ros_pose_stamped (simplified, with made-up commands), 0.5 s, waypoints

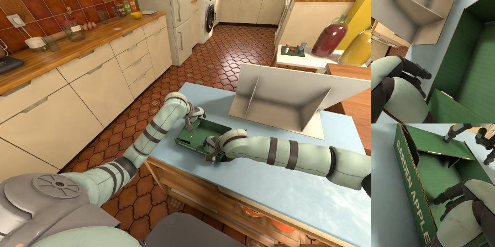R 420 107 15, -18 10 -98, 77 63 -7, 54, tips 9 -6 103, 13 84 105, 5 37 63. L 522 201 65, 11 11 -99, -90 43 -5, 55, tips 5 6 103, 13 -88 104, 5 -36 62. Base. Camera 132 34 544, 57 33 -75, 44 -90 -6
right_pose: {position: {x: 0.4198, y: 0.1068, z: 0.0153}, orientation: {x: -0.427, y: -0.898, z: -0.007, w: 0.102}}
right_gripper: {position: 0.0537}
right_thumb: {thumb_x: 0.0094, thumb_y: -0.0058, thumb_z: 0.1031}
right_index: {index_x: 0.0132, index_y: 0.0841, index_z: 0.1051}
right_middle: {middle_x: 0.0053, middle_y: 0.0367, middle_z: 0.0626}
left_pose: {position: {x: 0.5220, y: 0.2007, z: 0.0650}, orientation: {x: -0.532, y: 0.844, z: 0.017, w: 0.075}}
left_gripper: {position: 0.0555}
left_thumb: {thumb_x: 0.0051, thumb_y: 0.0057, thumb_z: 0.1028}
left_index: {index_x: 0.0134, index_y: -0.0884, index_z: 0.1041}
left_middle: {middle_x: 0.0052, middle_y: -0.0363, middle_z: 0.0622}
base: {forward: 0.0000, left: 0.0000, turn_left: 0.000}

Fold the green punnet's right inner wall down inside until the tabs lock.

right_pose: {position: {x: 0.4255, y: 0.1085, z: 0.0124}, orientation: {x: -0.427, y: -0.898, z: 0.000, w: 0.109}}
right_gripper: {position: 0.0478}
right_thumb: {thumb_x: 0.0098, thumb_y: -0.0047, thumb_z: 0.1032}
right_index: {index_x: 0.0119, index_y: 0.0749, index_z: 0.1062}
right_middle: {middle_x: 0.0053, middle_y: 0.0372, middle_z: 0.0623}
left_pose: {position: {x: 0.5285, y: 0.1991, z: 0.0587}, orientation: {x: -0.524, y: 0.849, z: 0.004, w: 0.065}}
left_gripper: {position: 0.0405}
left_thumb: {thumb_x: 0.0226, thumb_y: 0.0015, thumb_z: 0.1051}
left_index: {index_x: 0.0131, index_y: -0.0853, index_z: 0.1051}
left_middle: {middle_x: 0.0050, middle_y: -0.0369, middle_z: 0.0620}
base: {forward: 0.0000, left: 0.0004, turn_left: 0.001}
